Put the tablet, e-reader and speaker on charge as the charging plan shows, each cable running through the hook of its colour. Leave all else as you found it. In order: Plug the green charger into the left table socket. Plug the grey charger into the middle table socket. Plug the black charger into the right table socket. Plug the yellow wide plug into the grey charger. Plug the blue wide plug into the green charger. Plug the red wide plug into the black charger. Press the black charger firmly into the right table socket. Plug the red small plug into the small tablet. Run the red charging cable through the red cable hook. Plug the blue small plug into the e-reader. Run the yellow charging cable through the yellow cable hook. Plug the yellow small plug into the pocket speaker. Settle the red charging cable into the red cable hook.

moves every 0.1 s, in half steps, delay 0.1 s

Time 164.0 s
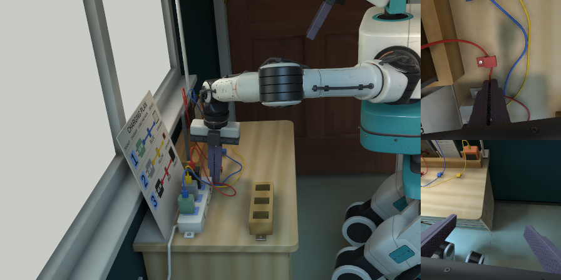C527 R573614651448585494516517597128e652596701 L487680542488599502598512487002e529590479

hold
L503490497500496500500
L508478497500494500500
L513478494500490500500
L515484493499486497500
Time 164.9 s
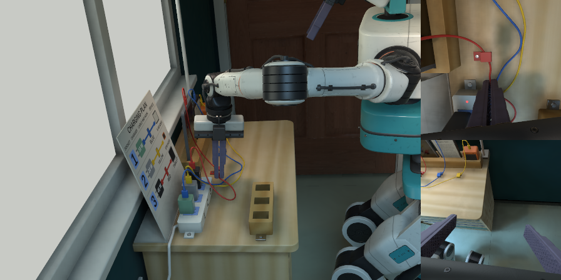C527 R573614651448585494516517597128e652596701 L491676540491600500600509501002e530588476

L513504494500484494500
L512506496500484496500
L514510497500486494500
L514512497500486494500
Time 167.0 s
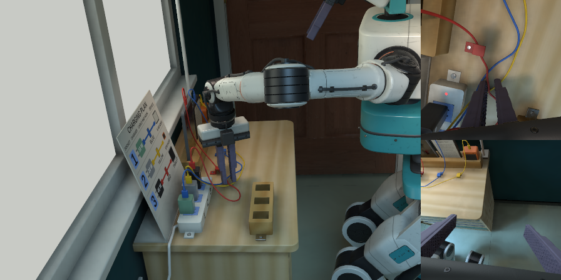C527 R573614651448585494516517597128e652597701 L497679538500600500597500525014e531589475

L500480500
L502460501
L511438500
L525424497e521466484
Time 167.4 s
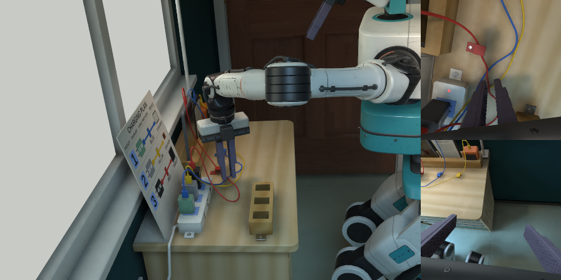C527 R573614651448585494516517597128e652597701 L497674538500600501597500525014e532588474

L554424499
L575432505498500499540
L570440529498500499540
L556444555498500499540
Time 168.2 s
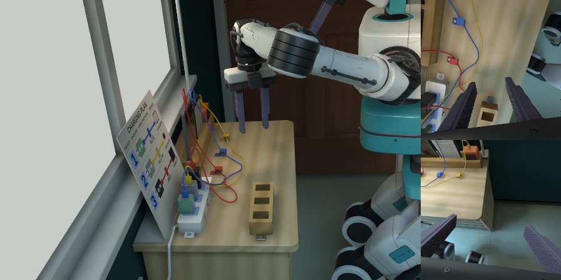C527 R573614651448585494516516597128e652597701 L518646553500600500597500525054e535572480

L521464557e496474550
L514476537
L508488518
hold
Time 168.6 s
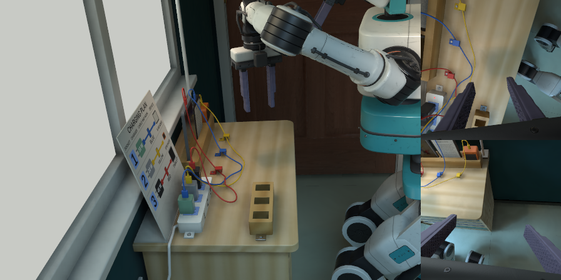C527 R573614651448585494516516597128e652597701 L523638565500600500597500525060e534566491

hold
hold
hold
hold
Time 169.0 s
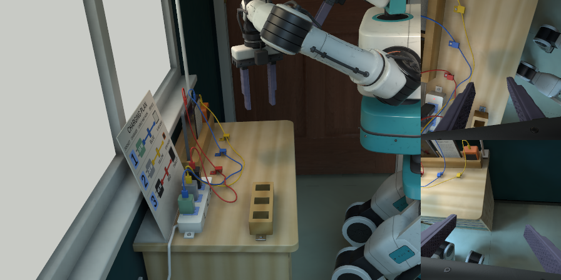C527 R573614651448585494516516597128e652597701 L523637566500600500597500525060e534566492

hold
hold
hold
hold
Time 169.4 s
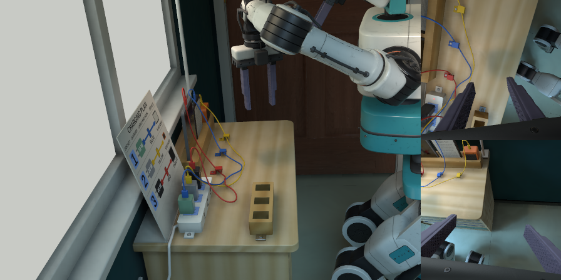C527 R573614651448585494516517597128e652597701 L523637566500600500597500525060e534566492

hold
hold
hold
hold
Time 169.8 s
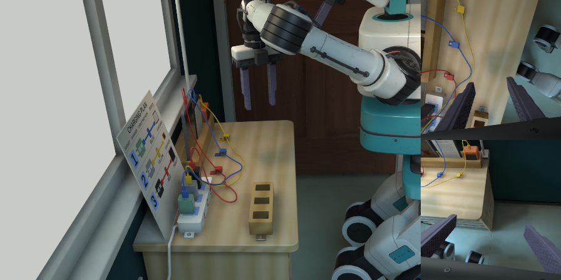C527 R573614651448585494516517597128e652597701 L523637566500600500597500525060e534566492

done
